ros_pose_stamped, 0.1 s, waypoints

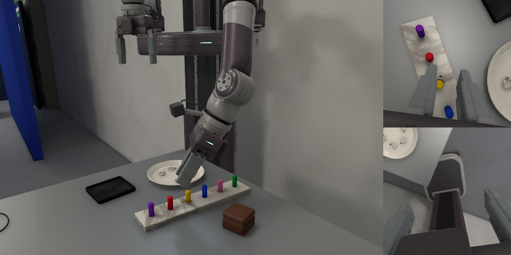R 340 -87 314, 0 0 -100, 0 -100 0, 94. L 583 144 78, 18 -47 -87, -93 -37 0, 28. Camera 1125 357 366, -90 -32 -29, -33 94 -3
right_pose: {position: {x: 0.3401, y: -0.0866, z: 0.3142}, orientation: {x: 1.000, y: 0.000, z: -0.001, w: 0.001}}
right_gripper: {position: 0.0940}
left_pose: {position: {x: 0.5831, y: 0.1437, z: 0.0780}, orientation: {x: 0.799, y: -0.543, z: 0.213, w: 0.146}}
left_gripper: {position: 0.0278}

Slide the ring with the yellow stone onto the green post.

right_pose: {position: {x: 0.3392, y: -0.0877, z: 0.3143}, orientation: {x: 1.000, y: 0.000, z: -0.001, w: 0.000}}
left_pose: {position: {x: 0.5718, y: 0.1330, z: 0.0810}, orientation: {x: 0.813, y: -0.521, z: 0.216, w: 0.141}}
